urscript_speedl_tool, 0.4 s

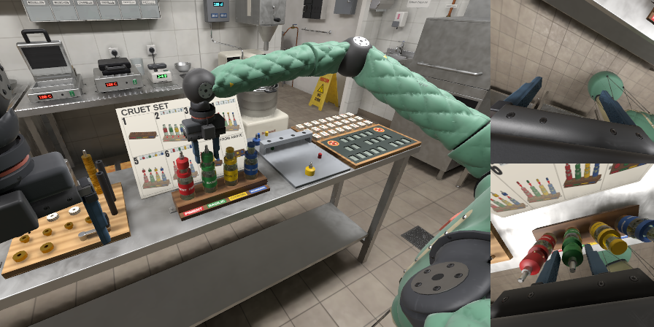R -115 391 644, 0 100 0, 89 0 46, 48. L -236 260 192, 0 100 0, 77 0 64, 110. Base. Camera 1402, 0 54 84, 100 0 0

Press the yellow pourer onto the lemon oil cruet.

speedl(in_tool([-0.002, 0.001, -0.002, 0.00, 0.00, 0.00]), a=5) # right
rq_move(145) # right
speedl(in_tool([-0.002, 0.001, -0.001, 0.00, 0.00, 0.00]), a=5) # left
rq_move(0) # left
set_base([0.000, 0.000, 0.000])
